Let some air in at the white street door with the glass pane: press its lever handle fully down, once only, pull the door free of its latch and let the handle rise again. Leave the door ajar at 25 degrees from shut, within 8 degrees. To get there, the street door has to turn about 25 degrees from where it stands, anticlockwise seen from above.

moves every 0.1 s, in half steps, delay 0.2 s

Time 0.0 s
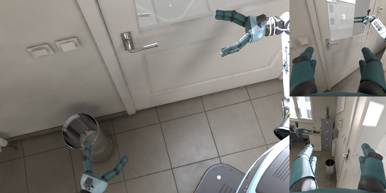C571 R544766394401507492491487599112t519434631i519566631m481566631r481434631e611811341 L447789299535507593594505465112t519566631i519434631m481434631r481566631e494805213

R501498497 L501498497
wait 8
Rt500501500i500499500m500499500r500501500
R502500499497494508500t500512500i500488500m500488500r500512500
R502502499496488515500
R500502500494484520500t500511500i500489500m500489500r500511500 L502500499
R500502500493482523500t500510499i500490499m500490499r500510499
R498504501488478527500t500511498i500490500m500490500r500510500
R497506499484472532500t500511493i500489495m500489495r500511495
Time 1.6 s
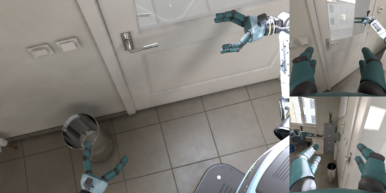C571 R544766394401499485485489598091t519447631i519554632m481554632r481446632e609811341 L447790299535507593594505465112t519566631i519434631m481434631r481566631e494805213

R494506501479464536500t500515486i500488489m500488489r500512489
R494506501475460538500t500516483i500485484m500485484r500515484
R492508501473456537500i500486484m500486484r500514484
R490510502470456536500t500502500i500492498m500492498r500508498
R489510500466454531500t500502498i500497496m500497496r500503496
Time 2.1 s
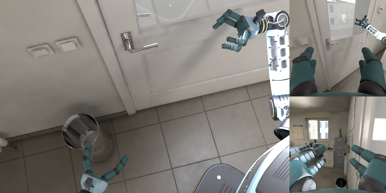C571 R543767394413468462461498592046t519471614i519533618m481533618r481467618e600811344 L447790299535507594594505465112t519566631i519434631m481434631r481566631e494805213

R487510501464454527500t500505497i500494498m500494498r500506498
R487510499462454522500t500513491i500484491m500484491r500516491
R485512500461454520500t500500499i500499499m500499499r500501499
R482514499458454515500t500504497i500491493m500491493r500509493
R482514499457452511500t500493503i500507500m500507500r500493500
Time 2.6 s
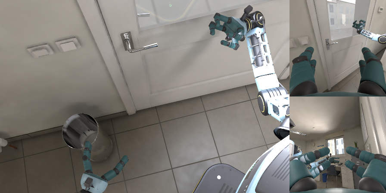C571 R541769395436443450434508575027t519479610i519522613m481522613r481478613e592810347 L447790299535507594594505465112t519566631i519434631m481434631r481566631e494805213

R479516498454454505500t500496501
R479516498452456500500t500495502
R478518499452458495500
R478520499449460490500
R473522499448464486500
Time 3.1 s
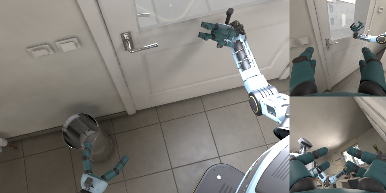C571 R537772395458421456412526539038t519473612i519527612m481527612r481473612e584809347 L447790299535507593594505465112t519566631i519434631m481434631r481566631e494805213

R471526500447468480500
R471526500447472476500
R469528499447478469500
R467530500448484467500
R465532500448492462500
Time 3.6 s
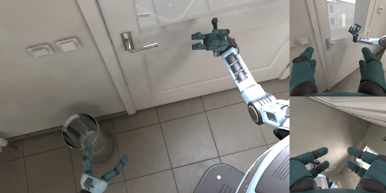C571 R530778396453414478412547503039t519473612i519527612m481527612r481473612e586813338 L447790299535507593593505465112t519566631i519434631m481434631r481566631e494805213

R463532501449498460500
R461534500450504457500
R459534501453512455500e537512433
R459534501456516452500e537508437
R457534502460522450500e541504444
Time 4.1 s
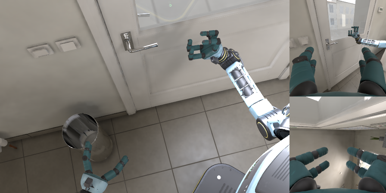C571 R522784397433426504427566481039t519473612i519527612m481527612r481473612e592816328 L447790299535507593593505465112t519566631i519434631m481434631r481566631e494805213

R457534502462524451500
R457534502464530450500
R458532504467530451500
R463528501473530455500
R468520501479526463500
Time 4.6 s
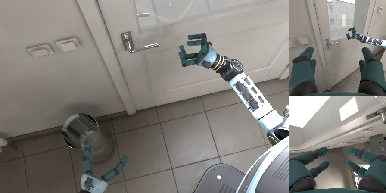C571 R511793398415460534450580469039t519473612i519527612m481527612r481473612e601817317 L447790299535507593593505465112t519566631i519434631m481434631r481566631e494805213

R470514501483524468500e612438664
R467516500482526466500e594402717
R466532502478530457500
R464546508476536447500
R461546507476538443500
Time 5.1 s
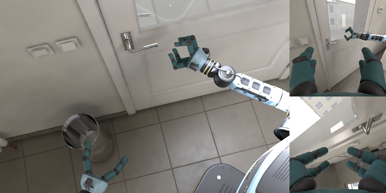C571 R503797399417489554464586463039t519473612i519527612m481527612r481473612e619809339 L447790299535507593594505465112t519566631i519434631m481434631r481566631e494805213

R455540503478536442500
R453534499476534443500
R452532500475534445500
R452530502475532445500
R454528501479530448500
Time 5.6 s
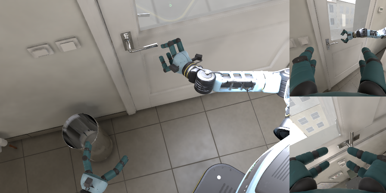C571 R493808402441532574490588454039t519473612i519527612m481527612r481473612e601801360 L447790299535507594594505465112t519566631i519434631m481434631r481566631e494805213

R456526500480528452500
R464522499482524460500
R473516499485520467500
R478512501488516473500
R481512502489514476500
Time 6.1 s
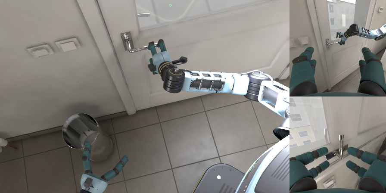C571 R485814402469556577508582443039t519473612i519527612m481527612r481473612e579800358 L447790299535507594594505465112t519566631i519434631m481434631r481566631e494805213

R487508501493510484500
hold
R500500500
hold
R502498499500500500500
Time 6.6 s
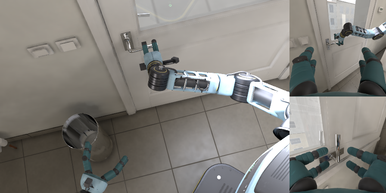C571 R482816402484564575514577437039t519473612i519527612m481527612r481473612e566796356 L447790299535507593594505465112t519566631i519434631m481434631r481566631e494805213

hold
R502500499
R503502501
R501506508
R501512517
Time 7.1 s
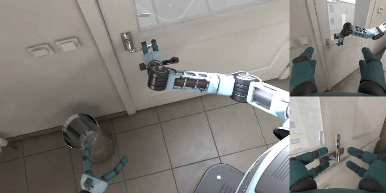C571 R482816402484564575514577437039t519473612i519527612m481527612r481473612e566796356 L447790299535507593594505465112t519566631i519434631m481434631r481566631e494805213

R496522530
R494534540
R493540547
R493542547t500507497i500493497m500493497r500507497
R495542546t500509497i500491497m500491497r500509497
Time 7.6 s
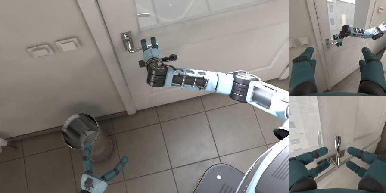C571 R480822409484564575514577437039t519473612i519527612m481527612r481473612e565795356 L447790299535507594594505465112t519566631i519434631m481434631r481566631e494805213

R494544540t500509497i500491497m500491497r500509497
R495544533t500506499i500494499m500494499r500506499
R496542524t500505500i500495500m500495500r500505500
R499542513t500500501i500495500m500495500r500505500
R502540504499498503500t500499500i500495500m500495500r500505500
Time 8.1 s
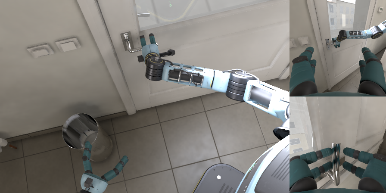C571 R479832418484564575514577437019t519483609i519518609m481518609r481482609e562793356 L447790299535507594594505465112t519566631i519434631m481434631r481566631e494805213

R502532499499500507500t500503499i500496498m500496498r500504498
R498526496497500512500t500508495i500491494m500491494r500509494
R496522495496500521500t500502499i500499499m500499499r500501499
R491520495494500529500t500503498i500493497m500493497r500507497
R487522495492500536500t500499502i500501502m500501502r500499502
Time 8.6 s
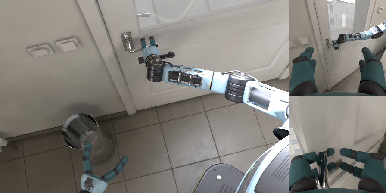C571 R478839418480564574509576436005t519488607i519509606m481509606r481490606e562794355 L447790299535507593594505465112t519566631i519434631m481434631r481566631e494805213

R482524495492498541500t500501500i500499500m500499500r500502500
R480526494491498544500t500500502i500504503m500504503r500496503
R478526495489498544500
R475524494489500544500r500496503
R474524492490500546500
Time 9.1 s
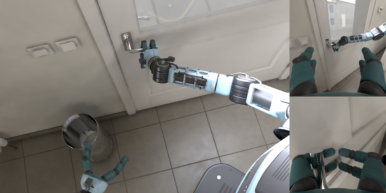C571 R473843417462560570488572431007t519488609i519511608m481511608r481488608e566797354 L447790299535507593593505465112t519566631i519434631m481434631r481566631e494805213

R473520493492500545500
R473518493491500544500
R473514493492500541500r500501500
R475512494492500536500
R479510492494498531500r500502499
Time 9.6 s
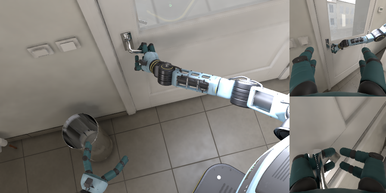C571 R467847416444550566466559427008t519488609i519512609m481512609r481486610e566799351 L447790299535507593594505465112t519566631i519434631m481434631r481566631e494805213

R483508492496498524500r500503499
R489506494497498517500
R491506495497500512500r500503499
R492508497r500503499
Rt500502500r500503499 L496502502
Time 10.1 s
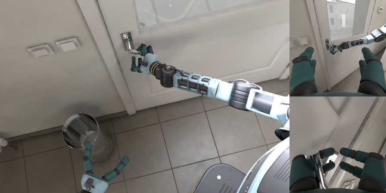C571 R464847415436542564458550425009t519486609i519512609m481512609r481487610e564799349 L448789299535507593593505465112t519566631i519434631m481434631r481566631e494804213

Rt500503500r500503499
hold
Rt500504499r500503499
Rr500503499
R494508496t500504499
R495508494t500504499
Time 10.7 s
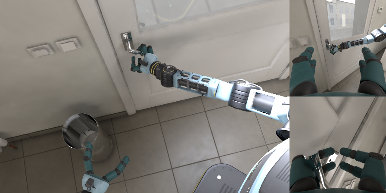C571 R464847415436542564457549424009t519487610i519512609m481512609r481488609e564799349 L448789299535507594593505465112t519566631i519434631m481434631r481566631e494804213

R495508489501500502500t500504499r500503499
R497508479t500504499
R500508467502498504500
R505508454502496504500t500504498
R511508438502494504500r500502499
R514508425502492504500
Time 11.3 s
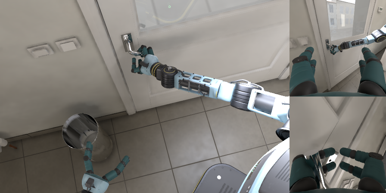C571 R465847412435543562459549423008t519487609i519512609m481512609r481488609e568802349 L448789299535507593593505465112t519566631i519434631m481434631r481566631e494804213

R523508415504492498500t500504499
R530506407506490493500
R542504404509488485500t500503500r500501500
R553498404511488475500e569522487 L497500497
R564492408514488467500t500501500e566514490
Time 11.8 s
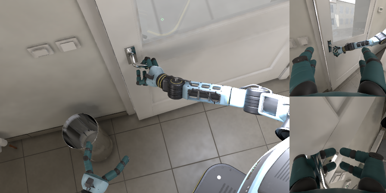C571 R470848396432544558467552421006t519490608i519512609m481512609r481489609e582809347 L448789299535507593593505465112t519566631i519434631m481434631r481566631e494805213

R569486410516486462500t500499500
R572484412517486459500
R573484419517486459500t500498501 L504500500
R571482424517488459500t500498501r500500501 L502500499
R567482430517488459500
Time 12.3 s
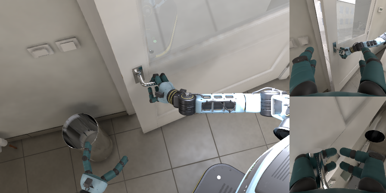C571 R484846377438555556489565425006t519490608i519512609m481512609r481489609e596810346 L447789299535507593593505465112t519566631i519434631m481434631r481566631e494804213

R561480435516488462500t500498500
R559482440515488465500t500496500i500503500m500503500r500497500
R554482445514490467500r500496499
R551484448514492472500t500497500i500503500m500503500r500495499
R545484453511492475500t500496500i500504500m500504500r500494499
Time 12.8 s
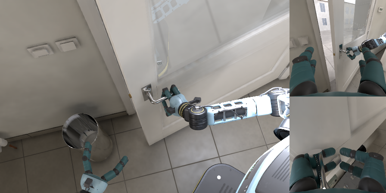C571 R498842363449564558514573433011t519486609i519513609m481513609r481487610e601810347 L447790299535507593593505465112t519566631i519434631m481434631r481566631e494804213

R542486457508492479500i500504500m500504500r500494500
R537488461507494481500t500495500i500506500m500506500r500492500
R534490465506494484500i500504500m500504500r500495500
R531492466504494485500t500495500i500506500m500506500r500496500
R528492470501496488500i500504500m500504500r500499500
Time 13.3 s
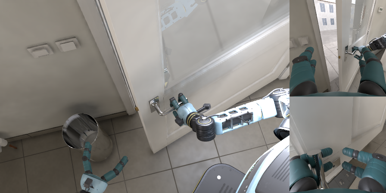C571 R507839353456567560530573439022t519481609i519519609m481519609r481478609e603810346 L447790299535507593593505465112t519566631i519434631m481434631r481566631e494804213

R523494474500496491500t500495501i500505501m500505501r500497501
R521494478501496493500r500498501
R516496482t500496502i500504502m500504502r500497502
R515498484500498496500
R512500488t500497503i500504503m500504503r500496503
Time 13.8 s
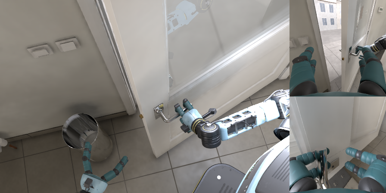C571 R512837347459569559538572442034t519475610i519525610m481525610r481475610e604810345 L447790299535507593593505465112t519566631i519434631m481434631r481566631e494804213

R508500490t500498502i500502502m500502502r500498502
R507498492499500498500t500493505i500507506m500507506r500493506
hold
Rr500495504
hold
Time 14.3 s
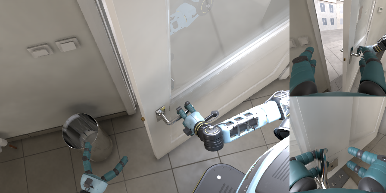C571 R514837345460570559539571442043t519470614i519529613m481529613r481471613e604811344 L447790299535507593594505465112t519566631i519434631m481434631r481566631e494804213

hold
hold
hold
hold
R504500500
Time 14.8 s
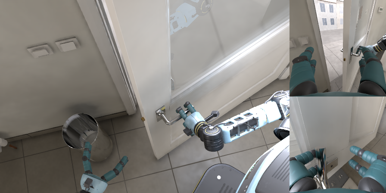C571 R514837345460571559540571442052t519466617i519534617m481534617r481466617e604811344 L447790299535507593594505465112t519566631i519434631m481434631r481566631e494804213

hold
hold
R502498499
hold
hold
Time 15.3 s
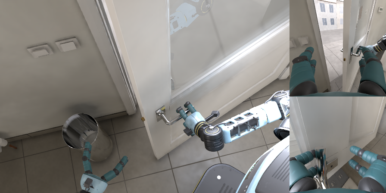C571 R514837345460571559540571442052t519466617i519534617m481534617r481466617e605811344 L447790299535507593594505465112t519566631i519434631m481434631r481566631e494804213

R503494497t500496503i500504503m500504503r500496503
R506486493t500494506i500506507m500506507r500493507
R509474487t500495508i500506508m500506508r500493508
R514462483t500496507i500505508m500505508r500495508
R517452475t500498508i500505509m500505509r500496509
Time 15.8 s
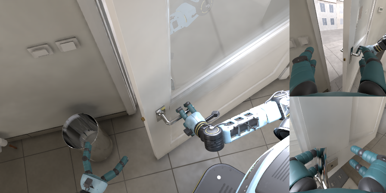C571 R514836344460571559540571441061t519462621i519538621m481538621r481462621e604811344 L447790299535507593594505465112t519566631i519434631m481434631r481566631e494804213

R516446468500498500500t500495506i500505506m500505506r500495506e486510484
R512440459500494500500t500494504i500505504m500505504r500495504e478512481
R508434450500490500500t500494502i500505502m500505502r500495502e469512481
R498434442502480499500t500495501i500505501m500505501r500496501e462508484
R485440437502470499500t500496500r500497500
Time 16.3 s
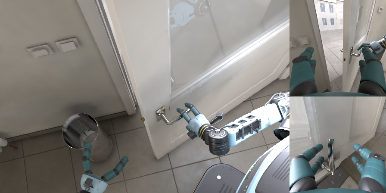C571 R517826339459571558540571442074t519455630i519545631m481545631r481455630e603812342 L447790299535507593593505465112t519566631i519434631m481434631r481566631e494805213

R472452434500466500500t500495500i500504500m500504500r500496500
R463462433500468500500t500494500i500506500m500506500r500494500
R463474438500476500500t500495500r500494500
R465482448500484500500t500495500i500506500m500506500r500494500e459508464
R475490463t500496500i500505500m500505500r500495500e477508460
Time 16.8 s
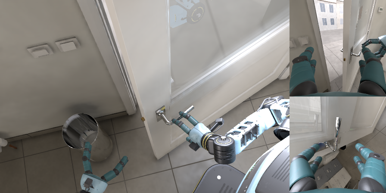C571 R512814324448571548552571452090t519447631i519553632m481553632r481448631e591813338 L447790299535507593594505465112t519566631i519434631m481434631r481566631e494805213

R484494474498496501500e490508463 L504498500
Re496506477
hold
R502500499
hold
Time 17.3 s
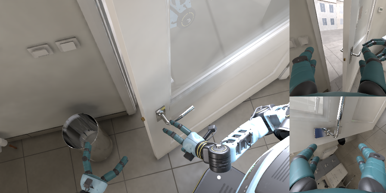C571 R507812317446571545555571455101t519442631i519559631m481559631r481442631e587815331 L447790299535507594594505465112t519566631i519434631m481434631r481566631e494805213

hold
hold
hold
hold
hold
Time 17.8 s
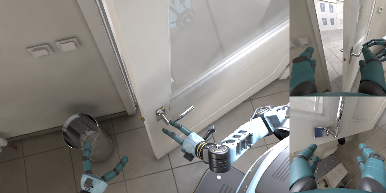C571 R507812317446571545555571455101t519442631i519559631m481559631r481442631e588815331 L447790299535507593594505465112t519566631i519434631m481434631r481566631e494805213

hold
hold
hold
hold
hold
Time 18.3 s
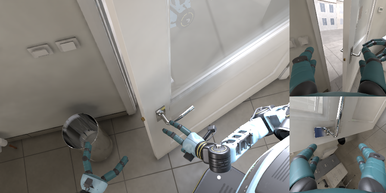C571 R507812317446571545554571455101t519442631i519559631m481559631r481442631e588815331 L447790299535507593594505465112t519566631i519434631m481434631r481566631e494805213

hold
hold
hold
hold
hold
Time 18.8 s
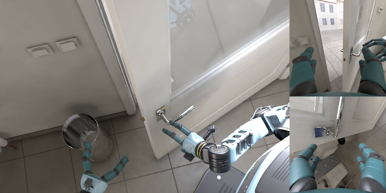C571 R507812317446571545554571455101t519442631i519559631m481559631r481442631e588815331 L447790299535507593594505465112t519566631i519434631m481434631r481566631e494805213

done
